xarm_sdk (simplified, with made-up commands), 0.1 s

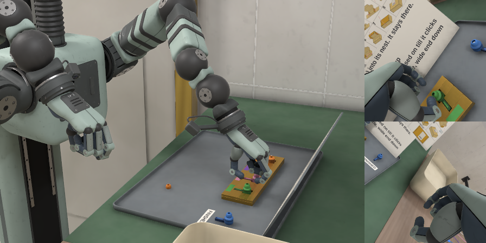R 455 -308 175, 1 1 -100, 100 0 1, 10, tips 14 23 90, 14 56 92, 6 36 62, -8 34 55. L 606 -10 41, 0 0 -100, -100 1 0, 14, tips 14 -21 90, 14 -58 92, 6 -37 62, -9 -34 55. Base. Camera 1019 -879 549, -52 78 -36, 84 55 -1
right.set_servo_cartesian([454.8, -307.6, 175.4, 179.4, -0.5, 90.0])
right.set_gripper_position(108)
right.move_thumb(14.4, 23.1, 90.4)
right.move_index(14.4, 55.6, 91.5)
right.move_middle(5.7, 36.3, 62.0)
right.move_ring(-8.4, 33.8, 55.5)
left.set_servo_cartesian([606.2, -9.8, 41.0, -179.8, 0.0, -90.6])
left.set_gripper_position(146)
left.move_thumb(14.1, -21.0, 90.4)
left.move_index(14.3, -58.3, 91.9)
left.move_middle(5.6, -36.6, 61.7)
left.move_ring(-8.6, -33.7, 55.4)
base.move(0.0, 0.0, 0.0)

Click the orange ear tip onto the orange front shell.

right.set_servo_cartesian([454.8, -307.8, 174.8, 179.5, -0.5, 90.0])
right.set_gripper_position(111)
right.move_thumb(14.5, 23.1, 90.4)
right.move_index(14.3, 55.6, 91.5)
right.move_middle(5.7, 36.4, 61.4)
right.move_ring(-8.4, 33.8, 55.1)
left.set_servo_cartesian([604.5, -10.1, 40.1, -179.9, 0.0, -90.7])
left.set_gripper_position(134)
left.move_thumb(14.1, -22.0, 90.4)
left.move_index(14.3, -56.3, 91.9)
left.move_middle(5.6, -36.6, 61.9)
left.move_ring(-8.5, -33.3, 55.0)
base.move(-0.1, 0.0, 0.0)
